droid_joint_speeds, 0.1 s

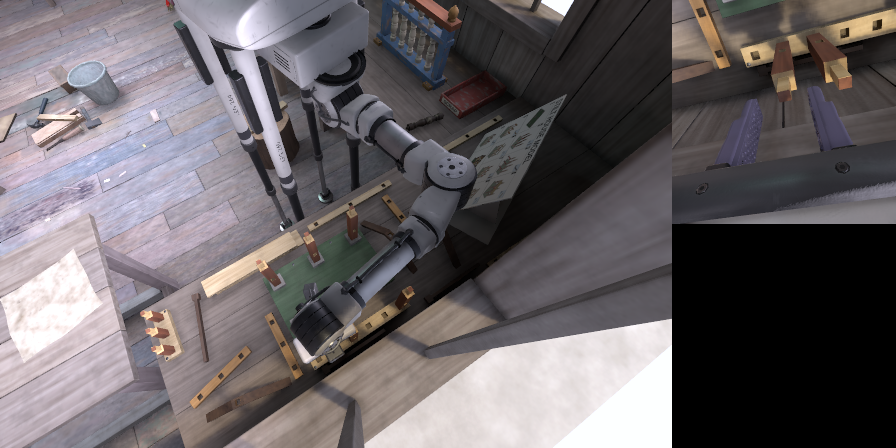R joints -1 98 88 90 -98 -92 -79, 637 -391 239, 1 0 -100, 18 98 0, 42. Torso joints 670. Base. Camera 721 -387 956, -36 24 -90, 66 75 -6

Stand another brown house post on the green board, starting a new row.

[0.00, -0.16, 0.12, 0.04, 0.15, 0.12, -0.19, 0.62, -0.001, 0.000, 0.000, 0.00]
